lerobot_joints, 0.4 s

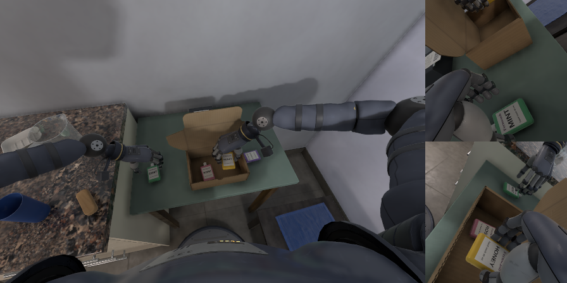R joints 78 47 -106 108 101 -39 -42, 409 -96 103, -5 0 -100, -3 100 0, 45, tips 15 15 124, 21 75 126, 4 75 125, -13 74 122, -28 71 109. L joints 68 63 -103 104 106 -35 -53, 424 217 60, -5 -1 -100, -23 97 0, 65, tips 15 -7 125, 21 -87 126, 4 -87 126, -13 -88 122, -28 -89 109. Torso joints 770. Base. Head -6 56. Camera 121 -8 670, 56 -6 -83, -11 -99 0
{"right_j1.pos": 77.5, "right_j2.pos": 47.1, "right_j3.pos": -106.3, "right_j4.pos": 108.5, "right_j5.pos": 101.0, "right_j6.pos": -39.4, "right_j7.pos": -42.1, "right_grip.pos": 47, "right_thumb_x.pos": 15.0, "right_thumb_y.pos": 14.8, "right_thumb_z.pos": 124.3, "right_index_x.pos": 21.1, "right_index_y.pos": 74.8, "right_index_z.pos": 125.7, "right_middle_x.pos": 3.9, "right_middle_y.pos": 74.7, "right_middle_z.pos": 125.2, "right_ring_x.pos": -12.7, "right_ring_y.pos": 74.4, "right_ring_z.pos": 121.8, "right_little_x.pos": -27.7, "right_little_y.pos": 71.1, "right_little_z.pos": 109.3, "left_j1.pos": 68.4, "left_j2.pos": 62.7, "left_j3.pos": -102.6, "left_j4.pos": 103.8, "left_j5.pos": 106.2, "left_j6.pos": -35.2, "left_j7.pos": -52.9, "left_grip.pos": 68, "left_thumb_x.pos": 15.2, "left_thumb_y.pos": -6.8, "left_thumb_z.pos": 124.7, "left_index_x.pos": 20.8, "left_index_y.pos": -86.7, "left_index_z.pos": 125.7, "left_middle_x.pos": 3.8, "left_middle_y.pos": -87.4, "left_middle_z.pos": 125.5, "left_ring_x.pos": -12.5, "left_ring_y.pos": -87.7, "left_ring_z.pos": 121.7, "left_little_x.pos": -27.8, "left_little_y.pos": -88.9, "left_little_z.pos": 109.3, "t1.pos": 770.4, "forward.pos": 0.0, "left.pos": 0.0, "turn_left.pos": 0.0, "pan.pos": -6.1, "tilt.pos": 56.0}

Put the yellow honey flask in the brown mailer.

{"right_j1.pos": 71.6, "right_j2.pos": 44.0, "right_j3.pos": -108.3, "right_j4.pos": 102.1, "right_j5.pos": 100.6, "right_j6.pos": -34.7, "right_j7.pos": -47.3, "right_grip.pos": 31, "right_thumb_x.pos": 14.8, "right_thumb_y.pos": 30.1, "right_thumb_z.pos": 122.3, "right_index_x.pos": 20.9, "right_index_y.pos": 67.2, "right_index_z.pos": 124.4, "right_middle_x.pos": 4.1, "right_middle_y.pos": 70.6, "right_middle_z.pos": 124.2, "right_ring_x.pos": -12.4, "right_ring_y.pos": 72.0, "right_ring_z.pos": 121.0, "right_little_x.pos": -27.6, "right_little_y.pos": 71.6, "right_little_z.pos": 109.3, "left_j1.pos": 63.8, "left_j2.pos": 59.9, "left_j3.pos": -102.3, "left_j4.pos": 99.3, "left_j5.pos": 107.2, "left_j6.pos": -32.4, "left_j7.pos": -56.9, "left_grip.pos": 61, "left_thumb_x.pos": 15.2, "left_thumb_y.pos": -10.3, "left_thumb_z.pos": 124.7, "left_index_x.pos": 20.8, "left_index_y.pos": -83.2, "left_index_z.pos": 125.7, "left_middle_x.pos": 3.8, "left_middle_y.pos": -82.9, "left_middle_z.pos": 125.5, "left_ring_x.pos": -12.5, "left_ring_y.pos": -83.2, "left_ring_z.pos": 121.7, "left_little_x.pos": -27.8, "left_little_y.pos": -86.4, "left_little_z.pos": 109.4, "t1.pos": 770.4, "forward.pos": 0.0, "left.pos": 0.0, "turn_left.pos": 0.0, "pan.pos": -6.2, "tilt.pos": 56.0}
